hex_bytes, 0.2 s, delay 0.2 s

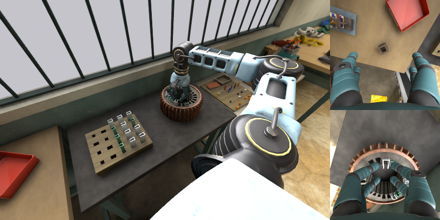R 67 449 525, -2 100 1, -92 -2 40, 23, tips 19 -19 131, 19 20 131, -19 20 132, -19 -19 132. L -539 304 -2, 0 100 0, 66 0 75, 112, tips 19 66 131, 19 -66 131, -19 -66 131, -19 66 131. Base. Head -49 46. Camera 591, 0 72 69, 100 0 0

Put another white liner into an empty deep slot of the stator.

8177E78678658027A8CC9800800800800800800800800800800800800800800800800800800000800800800800800800800800800800800800800800800800800
